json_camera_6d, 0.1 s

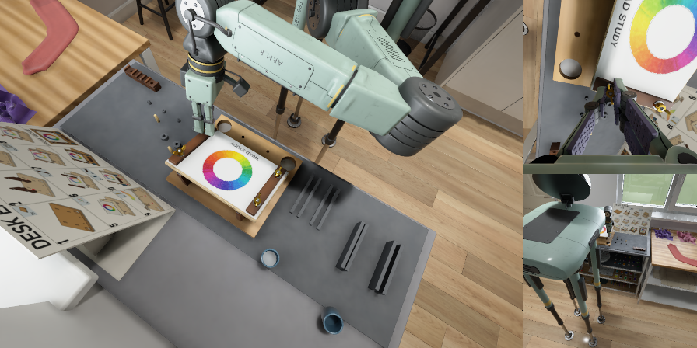R -130 -117 563, -19 57 80, -21 78 -60, 11. Base. Camera 1375, 5 -38 -92
{"arm": {"position": [-0.130, -0.117, 0.563], "rotation": [0.960, 0.279, 0.027, -0.208, 0.775, -0.596], "gripper": 0.011}, "base": [0.000, 0.000, 0.000]}

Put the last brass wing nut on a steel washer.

{"arm": {"position": [-0.130, -0.116, 0.565], "rotation": [0.958, 0.287, 0.024, -0.216, 0.773, -0.596], "gripper": 0.037}, "base": [0.000, 0.000, 0.000]}
